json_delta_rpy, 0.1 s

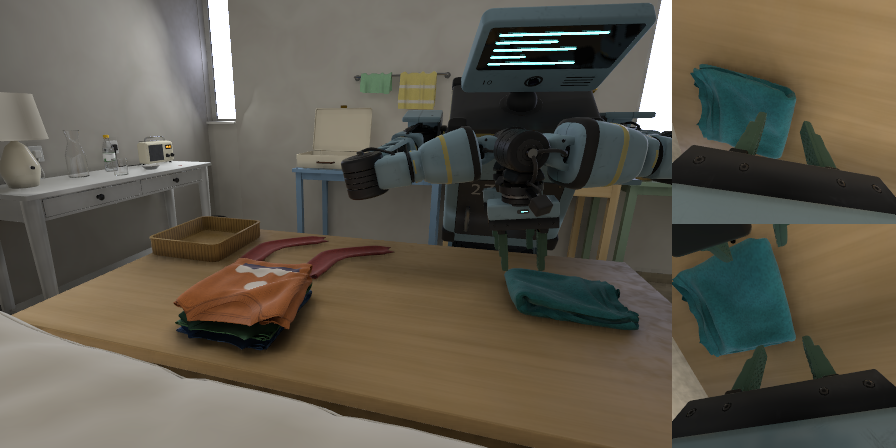R 390 -15 92, 11 13 -99, -4 -99 -13, 51. L 513 -14 93, -6 14 -99, -3 -99 -14, 49. Base. Camera 1243 -149 354, -92 -29 -27, -30 96 0

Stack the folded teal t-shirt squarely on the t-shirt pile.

{"right": {"position": {"x": 0.9, "y": 0.2, "z": -2.0}}, "left": {"position": {"x": 0.0, "y": -0.1, "z": -2.1}}}
